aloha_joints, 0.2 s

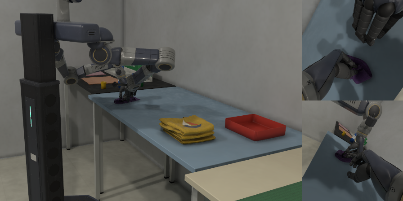R joints 47 84 -128 111 -27 -22 107, 448 -37 55, 28 32 -91, 60 67 42, 20, tips 15 30 125, 21 64 125, 4 65 125, -13 65 122, -28 67 109. L joints 19 50 -60 77 45 -87 -6, 509 66 19, -24 25 -94, -64 68 35, 1, tips 15 -35 126, 21 -50 126, 3 -52 126, -13 -47 121, -28 -49 110. Torso joints 546. Base. Camera -1016 -1417 564, 75 61 -25, 64 -77 2
[0.338, 0.877, -1.041, 1.352, 0.782, -1.521, -0.099, 0.01, 0.015, -0.035, 0.126, 0.021, -0.050, 0.126, 0.003, -0.052, 0.126, -0.013, -0.047, 0.121, -0.028, -0.049, 0.110, 0.823, 1.468, -2.234, 1.946, -0.475, -0.379, 1.876, 0.21, 0.015, 0.030, 0.125, 0.021, 0.064, 0.125, 0.004, 0.065, 0.125, -0.013, 0.065, 0.122, -0.028, 0.067, 0.109, 0.546, 0.000, 0.000, 0.000]

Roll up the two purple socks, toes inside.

[0.293, 0.907, -1.024, 1.277, 0.793, -1.492, -0.115, 0.00, 0.016, -0.053, 0.120, 0.020, -0.041, 0.122, 0.004, -0.048, 0.124, -0.012, -0.047, 0.121, -0.028, -0.050, 0.110, 0.823, 1.469, -2.234, 1.945, -0.474, -0.378, 1.876, 0.21, 0.015, 0.030, 0.125, 0.021, 0.065, 0.126, 0.004, 0.065, 0.126, -0.013, 0.065, 0.121, -0.028, 0.066, 0.110, 0.546, 0.000, 0.000, 0.000]
